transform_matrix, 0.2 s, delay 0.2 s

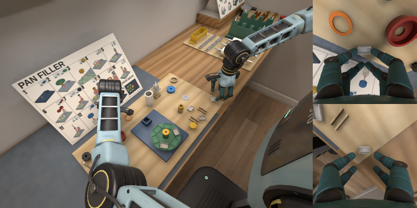R 321 -282 52, 0 0 -100, 77 -64 0, 40, tips 19 -28 131, 19 28 131, -19 28 131, -19 -28 131. L 606 149 30, 22 16 -96, -56 83 1, 30, tips 18 22 131, 19 -24 131, -19 -8 131, -19 8 131. Base. Camera 204 262 608, 43 -43 -79, -74 -67 -3
right matrix: 0.640 0.769 -0.001 0.321 0.769 -0.640 -0.001 -0.282 -0.002 0.000 -1.000 0.052; gripper: 0.040; thumb: 0.019 -0.028 0.131; index: 0.019 0.028 0.131; middle: -0.019 0.028 0.131; ring: -0.019 -0.028 0.131
left matrix: -0.800 -0.557 0.223 0.606 -0.535 0.830 0.157 0.149 -0.273 0.006 -0.962 0.030; gripper: 0.030; thumb: 0.018 0.022 0.131; index: 0.019 -0.024 0.131; middle: -0.019 -0.008 0.131; ring: -0.019 0.008 0.131
base: 0.000 0.000 0.000

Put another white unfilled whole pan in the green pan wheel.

right matrix: 0.640 0.768 -0.001 0.321 0.768 -0.640 -0.002 -0.282 -0.002 0.000 -1.000 0.052; thumb: 0.019 -0.029 0.131; middle: -0.019 0.029 0.131; ring: -0.019 -0.029 0.131
left matrix: -0.800 -0.558 0.223 0.606 -0.535 0.830 0.157 0.149 -0.272 0.006 -0.962 0.029; gripper: 0.011; thumb: 0.018 0.016 0.130; index: 0.019 -0.016 0.129; middle: -0.019 0.000 0.128; ring: -0.019 0.001 0.128
